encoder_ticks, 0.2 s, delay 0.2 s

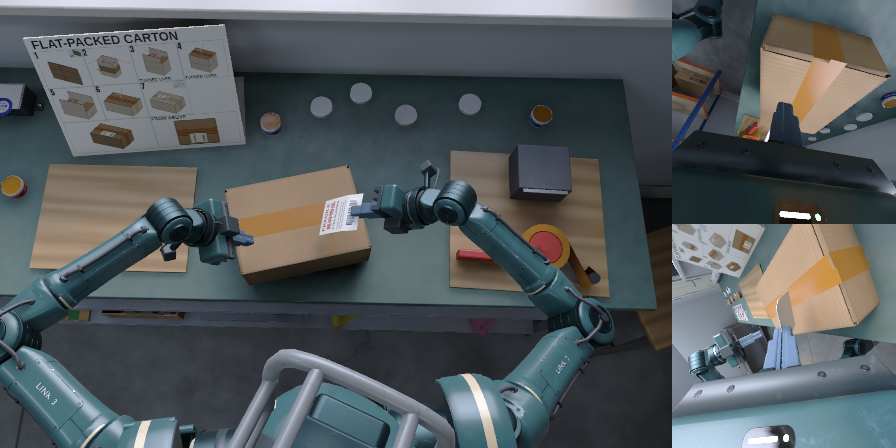R joints 42 51 -43 111 90 -61 -122, 468 -117 234, 23 74 -64, -18 -61 -77, 0. L joints 82 49 -93 106 98 -58 -33, 450 108 192, 4 -49 -87, 100 9 -1, 0. Torso joints 488. Base. Camera 122 -33 1265, 30 -4 -95, -12 -99 0
2520,2625,1563,3307,3070,1358,655,0,2985,2606,989,3255,3168,1391,1677,0,488,0,0,2048

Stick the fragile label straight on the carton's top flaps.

2589,2453,1489,3191,3090,1272,526,0,2974,2577,984,3245,3147,1406,1698,0,488,0,0,2048
